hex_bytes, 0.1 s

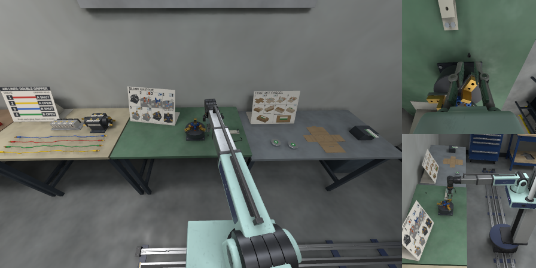R 59 734 742, 0 100 0, 2 0 -100, 22. Base. Head -1 47. Camera 821, 0 73 68, 100 0 0

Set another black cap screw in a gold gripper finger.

7FA802869800800800C5C800800800800800
